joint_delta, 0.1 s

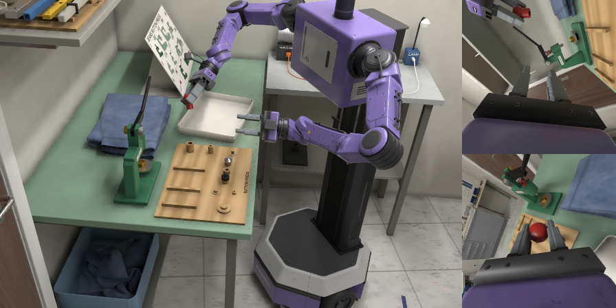R joints 56 69 106 127 19 41 78, 539 -151 198, 74 44 -51, 14 -84 -53, 34. L joints 61 57 69 135 -77 71 -39, 435 57 198, 86 -50 3, 35 55 -76, 36. Torso joints 796. Base. Camera 1031 1259 1027, -35 -74 -58, -91 41 3

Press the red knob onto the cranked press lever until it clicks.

R492524543495495500608490 B500500500
